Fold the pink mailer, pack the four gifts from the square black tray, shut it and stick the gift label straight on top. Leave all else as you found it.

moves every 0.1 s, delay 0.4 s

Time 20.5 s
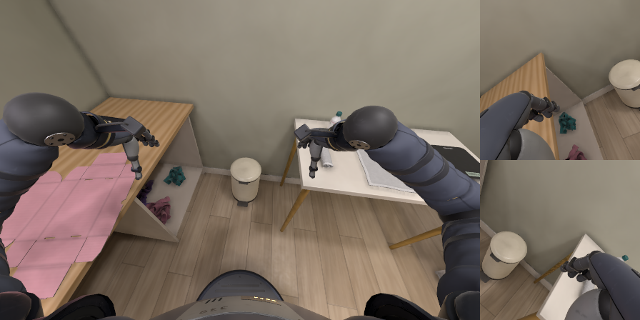C549 R552592333500600500500500600096t515488623i521606624m504606625r487607622l472604602e621580283 L438584325500600500500500400096t515512623i521394624m504394625r488393622l472396602e375576272 E500549

L517523510
L510513506
hold
hold
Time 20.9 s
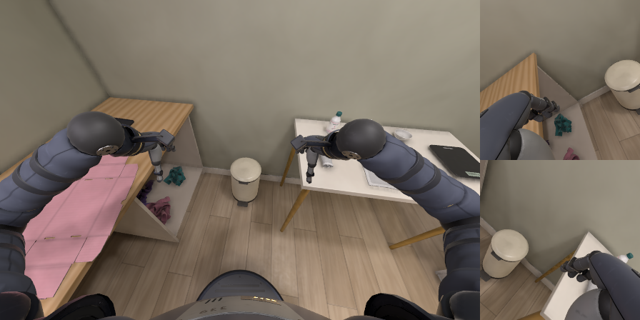C549 R552599333500600500500500600096t515488623i521606624m504606625r487607622l472604602e621583280 L447596331500600499500499400096t515512623i521394624m504394625r488393622l472396602e380582277 E500549

hold
hold
B500500499
B500500489
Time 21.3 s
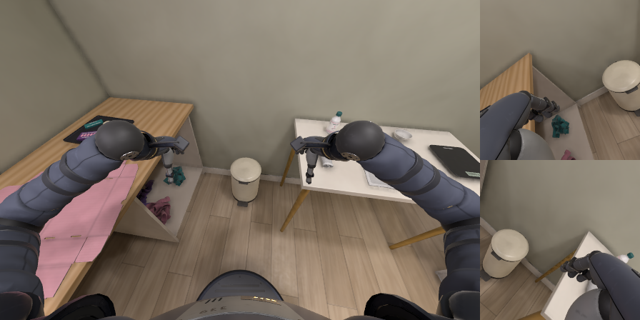C549 R552599333500600500500500600096t515488623i521606624m504606625r487607622l472604602e621583280 L450599333500600500500500400096t515512623i521394624m504394625r488393622l472396602e382585279 E500549

B500500475
B500500465
R502500500 L502500500 B500500469
B501500484
B505500497
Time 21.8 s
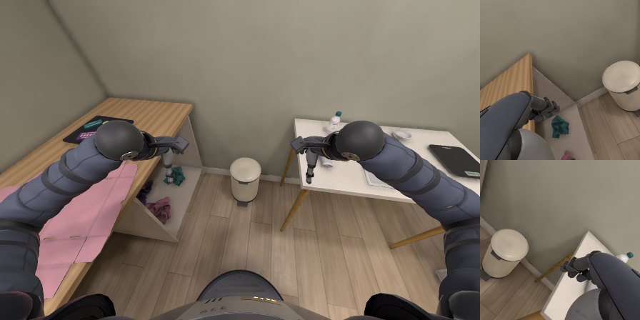C549 R553599333500600500500500600096t515488623i521606624m504606625r487607622l472604602e623583278 L450599333500600500500500400096t515512623i521394624m504394625r488393622l472396602e383585280 E500549

L497500500 B513500502
B523500501
R500502503 B533500500
B541500500
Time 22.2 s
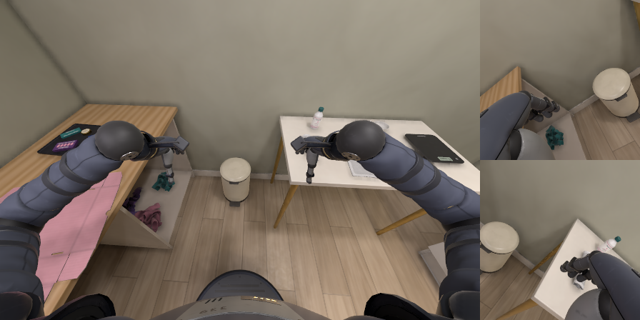C549 R552599333500600500500500600096t515488623i521606624m504606625r487607622l472604602e621583280 L450599333500600500500500400096t515512623i521394624m504394625r488393622l472396602e382585280 E500549

B549500500
B556500500
B561500500
B565500500
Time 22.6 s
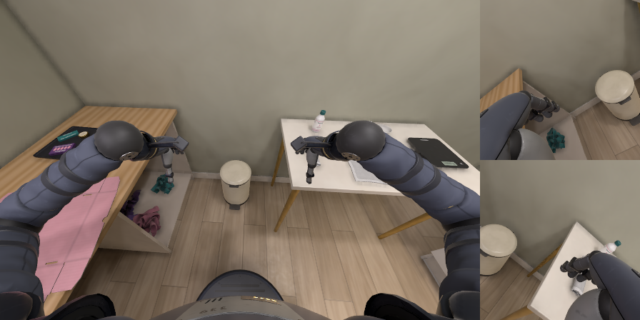C549 R552599333500600500500500600096t515488623i521606624m504606625r487607622l472604602e621583283 L450599333500600500500500400096t515512623i521394624m504394625r488393622l472396602e382585282 E500549

B569500500
B570500500
B570500500
B569500500
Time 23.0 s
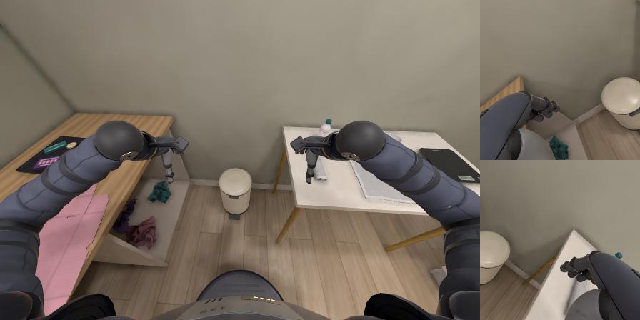C549 R552599333500600500500500600096t515488623i521606624m504606625r487607622l472604602e621583283 L450599333500600500500500400096t515512623i521394624m504394625r488393622l472396602e382585283 E500549

B566500500
B561500500
B556500500
R500499498500500500500 B549500500
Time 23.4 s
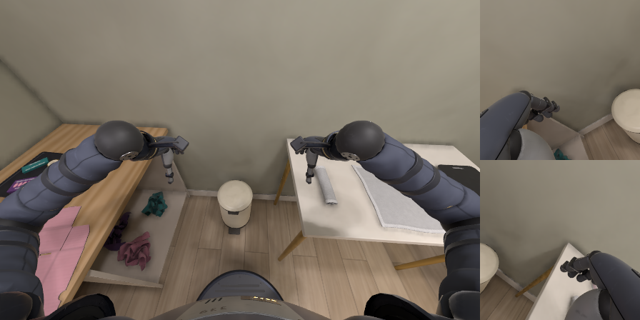C549 R552599333500600500500500600096t515488623i521606624m504606625r487607622l472604602e621583283 L450599332500600500500500400096t515512623i521394624m504394625r488393622l472396602e382585282 E500549

B542500500
B533500500
B524500500
B514500500
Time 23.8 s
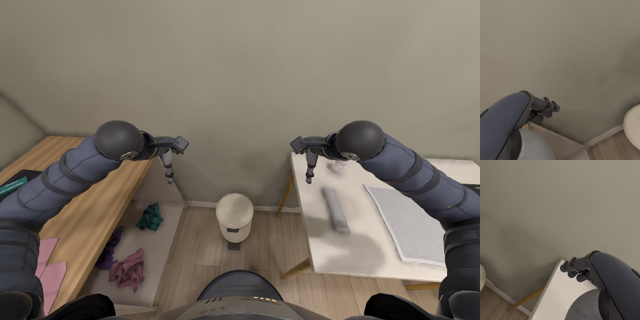C549 R552599333500600500500500600096t515488623i521606624m504606625r487607622l472604602e621583279 L450599332500600500500500400096t515512623i521394624m504394625r488393622l472396602e382585278 E500549

B505500501
B500500504
B499500511
B500500518
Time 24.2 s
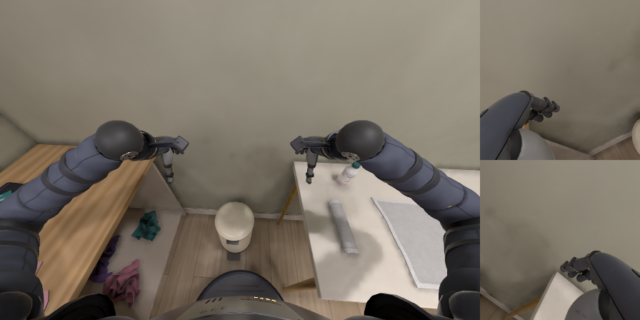C549 R552599332500600500500500600096t515488623i521606624m504606625r487607622l472604602e621583279 L450599332500600499500499400096t515512623i521394624m504394625r488393622l472396602e382585279 E500549

B500500525
R499500501 B500500531
L499500499 B500500538
B500500544
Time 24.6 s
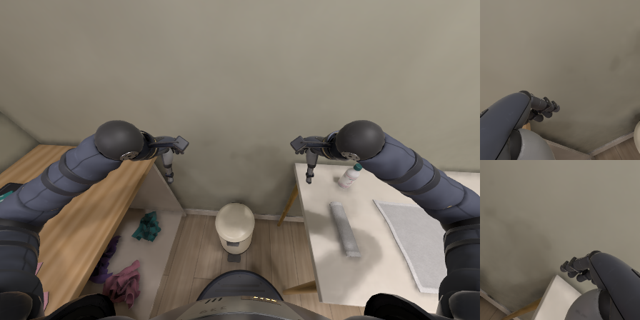C549 R552599333500600500500500600096t515488623i521606624m504606625r487607622l472604602e621583281 L450599333500600500500500400096t515512623i521394624m504394625r488393622l472396602e382585278 E500549

R499500500 B500500550
B500500555
L499500500 B500500560
L499500499500499500500 B500500564
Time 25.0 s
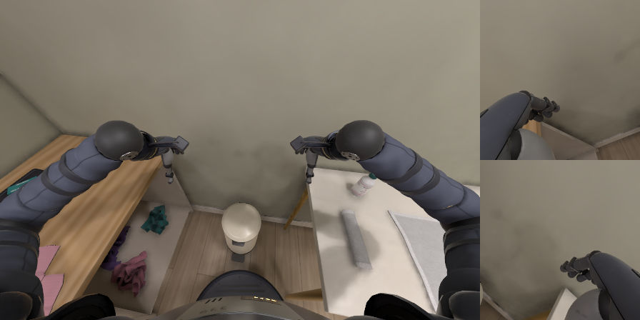C549 R552599333500600500500500600096t515488623i521606624m504606625r487607622l472604602e620583282 L450599332500600500500500400096t515512623i521394624m504394625r488393622l472396602e381585277 E500549

B500500569
B500500573
R499500500 B500500577
B500500579
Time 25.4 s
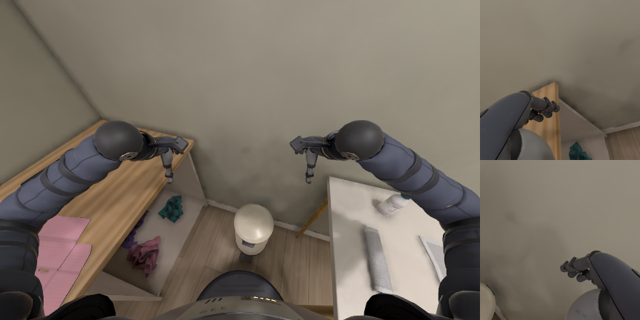C549 R552599333500600500500500600096t515488623i521606624m504606625r487607622l472604602e619583283 L449599332500600500500500400096t515512623i521394624m504394625r488393622l472396602e380585275 E500549

B500500581
B500500583
B500500585
B500500586
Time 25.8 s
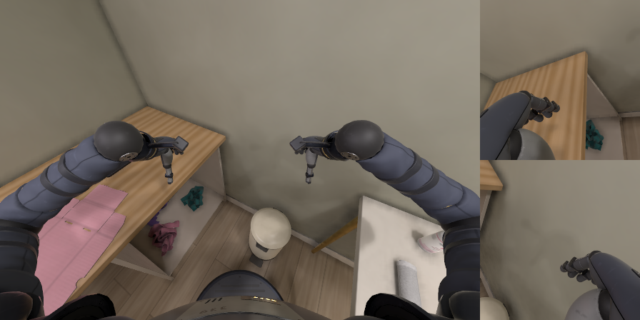C549 R552599333500600500500500600096t515488623i521606624m504606625r487607622l472604602e619583284 L450599332500600500501500400096t515512623i521394624m504394625r488393622l472396602e380585275 E500549

B500500587
B500500586
B500500585
B500500583
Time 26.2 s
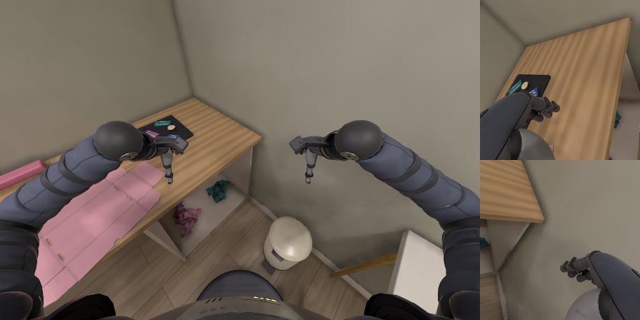C549 R552599333500600500500500600096t515488623i521606624m504606625r487607622l472604602e619583284 L450599332500600500501500400096t515512623i521394624m504394625r488393622l472396602e380585275 E500549

B500500582
B500500579
B500500576
B500500572
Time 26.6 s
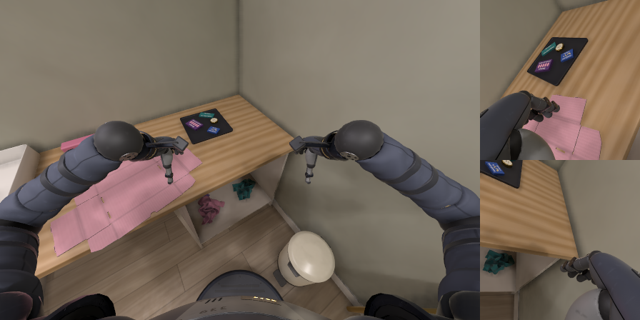C549 R552599333500600500500500600096t515488623i521606624m504606625r487607622l472604602e619583284 L450599332500600500501500400096t515512623i521394624m504394625r488393622l472396602e380585275 E500549

B500500569
B500500564
B500500559
B500500554
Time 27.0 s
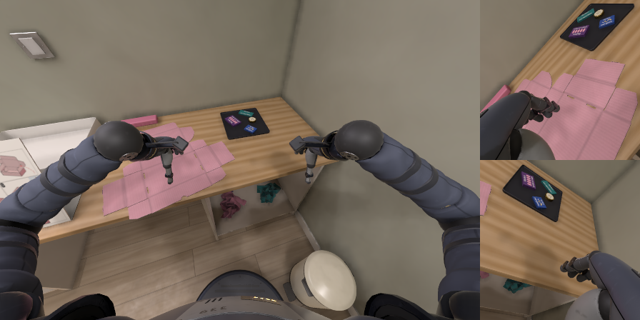C549 R552599333500600500500500600096t515488623i521606624m504606625r487607622l472604602e619583283 L450599332500600500501500400096t515512623i521394624m504394625r488393622l472396602e381585275 E500549

B500500548
R501500500 B500500542
L501500500 B500500536
B500500530
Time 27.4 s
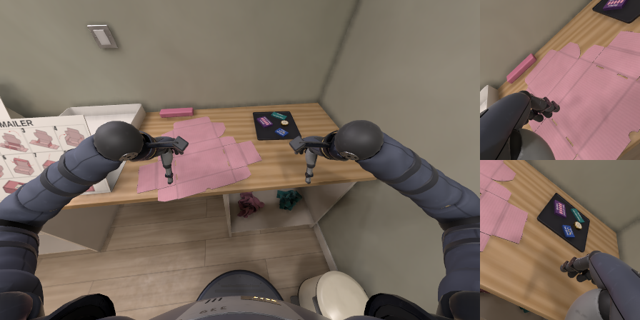C549 R552599333500600500500500600096t515488623i521606624m504606625r487607622l472604602e620583282 L450599332500600500501500400096t515512623i521394624m504394625r488393622l472396602e381585276 E500549

R501500499 B500500523
B500500517
L501499500 B500500510
R501499500 L501499501500501500500
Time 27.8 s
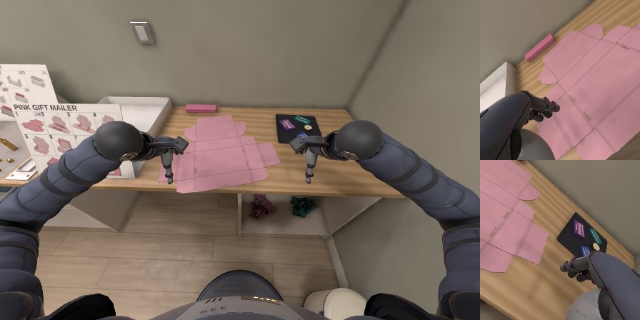C549 R552599333500600500500500600096t515488623i521606624m504606625r487607622l472604602e620583281 L450599332500600500501500400096t515512623i521394624m504394625r488393622l472396602e382585278 E500549

hold
R501500500 L500500500
hold
hold
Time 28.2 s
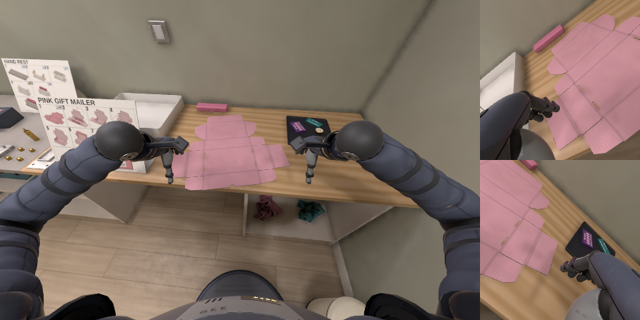C549 R552599333500600500500500600096t515488623i521606624m504606625r487607622l472604602e621583280 L450599332500600500501500400096t515512623i521394624m504394625r488393622l472396602e382585279 E500549

hold
Lt509495502i500496498m500499500
Lt540471500i502488494m500489498r500496499l500499500
Lt558440485i504472483m500473493r498485494l497496497
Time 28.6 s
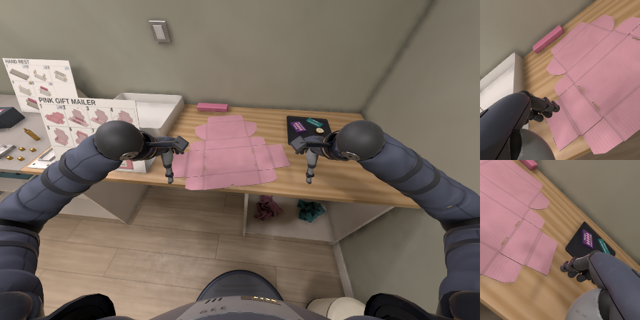C549 R552599333500600500500500600096t515488623i521606624m504606625r487607622l472604602e621583280 L450599332500600500500500400096t515512623i521394624m504394625r488393622l472396602e382585279 E500549

Lt548416465i505465474m500465486r497476489l493489491
Lt506413453i504471476m500470483r496474484l490483485
Lt482440464i502486486m500484488r497483487l491486487
Li501495494m500490491r498490491
Lt490490494i501498497m500493494r499491491l497496495
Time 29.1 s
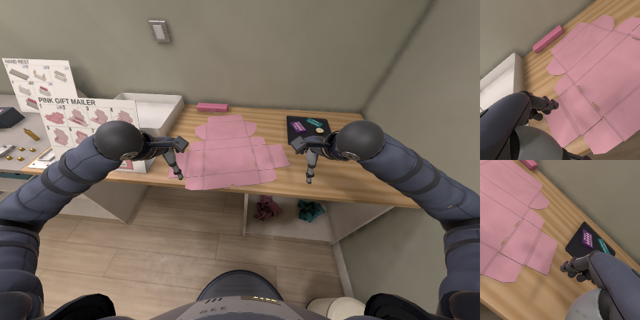C549 R552599333500600500500500600096t515488623i521606624m504606625r487607622l472604602e621583280 L450599332500600500500500400082t566473618i524377616m504374622r487383618l471395602e382585279 E500549

Lt495496498r499494494
Rt509505502i500504498m500501500 Ll499498497
Rt540530500i501512494m500511498r500505499l500501500 Li500497496m501499499r500499499l499496494
Rt559560485i504528483m500526493r498515494l497504497 Lm501499498
